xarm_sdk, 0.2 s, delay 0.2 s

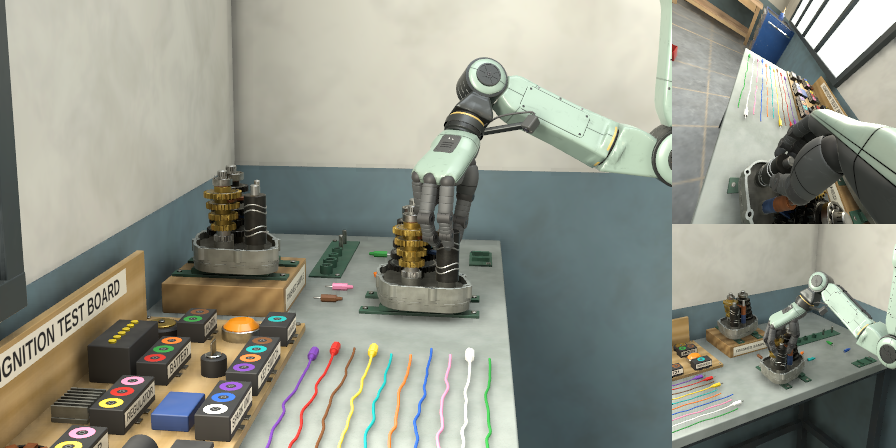R 441 135 131, 2 0 -100, 49 87 1, 25, tips 20 33 148, 32 78 150, 8 78 150, -13 51 67. Base. Camera 430 1606 457, 12 -97 -21, -99 -13 0
arm.set_servo_cartesian([441.0, 134.7, 131.0, 179.4, 0.9, 151.0])
arm.set_gripper_position(187)
arm.move_thumb(20.1, 33.4, 148.2)
arm.move_index(31.9, 77.6, 149.7)
arm.move_middle(8.4, 78.1, 149.9)
arm.move_ring(-13.4, 50.8, 67.4)
base.move(0.0, 0.0, 0.0)

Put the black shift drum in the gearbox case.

arm.set_servo_cartesian([441.0, 134.8, 130.9, 179.2, 0.9, 151.0])
arm.set_gripper_position(198)
arm.move_thumb(20.1, 32.3, 148.2)
arm.move_index(31.9, 78.6, 149.7)
arm.move_middle(8.4, 79.1, 149.8)
arm.move_ring(-13.4, 50.0, 67.3)
